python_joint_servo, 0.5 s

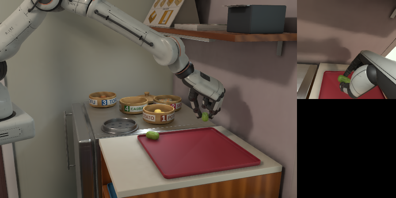R joints 44 42 78 27 29 -27, 686 -471 104, 22 22 -95, 71 -71 1, 9, tips 22 43 176, 22 85 178, 9 63 91, -14 60 81, -31 59 74. Torso joints 536. Base. Camera -117 -1175 440, 59 77 -26, 79 -61 0
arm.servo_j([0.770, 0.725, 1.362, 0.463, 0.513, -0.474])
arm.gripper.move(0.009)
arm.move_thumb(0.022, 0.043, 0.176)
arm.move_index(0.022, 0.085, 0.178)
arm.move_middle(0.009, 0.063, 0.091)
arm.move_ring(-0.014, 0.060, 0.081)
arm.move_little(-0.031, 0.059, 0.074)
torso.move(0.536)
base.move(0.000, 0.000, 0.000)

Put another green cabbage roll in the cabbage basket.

arm.servo_j([0.659, 0.577, 1.601, 0.658, 0.500, -0.740])
arm.gripper.move(0.000)
arm.move_thumb(0.022, 0.048, 0.175)
arm.move_index(0.023, 0.079, 0.177)
arm.move_ring(-0.014, 0.061, 0.081)
arm.move_little(-0.030, 0.059, 0.074)
